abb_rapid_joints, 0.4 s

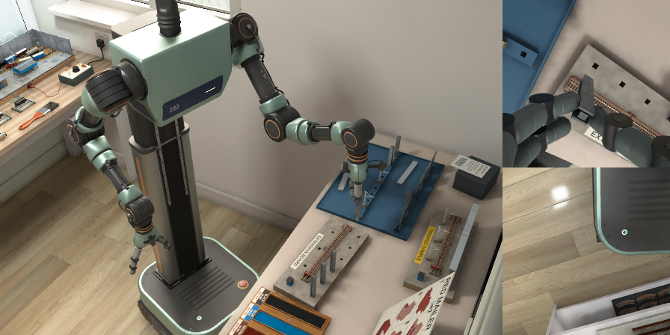R joints -49 1 107 0 -58 -90, 99 -241 670, 0 0 -100, -1 100 0, 126, tips 0 -75 146, 12 74 147, -12 74 147. L joints 34 -1 83 -2 -113 132, 584 233 958, 6 2 -100, 67 -74 3, 8, tips 0 9 144, 12 -13 145, -12 -19 147. Torso joints 782. Base. Camera 1321 -831 2139, -58 51 -64, 68 73 -4
T_ROB_R: MoveAbsJ [-48.9,0.6,106.6,0.3,-57.9,-90.2], vmax, fine, tool0;
T_ROB_R: g_MoveTo 126.1;
T_ROB_R: Set_thumb [0.0,-74.9,145.6];
T_ROB_R: Set_index [11.5,73.7,146.7];
T_ROB_R: Set_middle [-11.5,73.7,146.7];
T_ROB_L: MoveAbsJ [33.5,-1.3,82.6,-2.4,-112.5,132.2], vmax, fine, tool0;
T_ROB_L: g_MoveTo 7.9;
T_ROB_L: Set_thumb [0.0,9.0,144.3];
T_ROB_L: Set_index [11.5,-12.6,145.4];
T_ROB_L: Set_middle [-11.5,-19.2,146.7];
Set_torso [781.9];
Set_base [0.0,0.0,0.0];

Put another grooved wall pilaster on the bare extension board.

T_ROB_R: MoveAbsJ [-49.0,0.6,106.7,0.3,-57.8,-90.2], vmax, fine, tool0;
T_ROB_L: MoveAbsJ [43.0,-11.6,62.2,-10.0,-105.7,136.4], vmax, fine, tool0;
T_ROB_L: g_MoveTo 0.0;
T_ROB_L: Set_thumb [0.0,5.0,142.5];
T_ROB_L: Set_index [11.5,-5.3,142.8];
T_ROB_L: Set_middle [-11.5,-19.3,146.7];
Set_base [0.0,0.1,0.0];
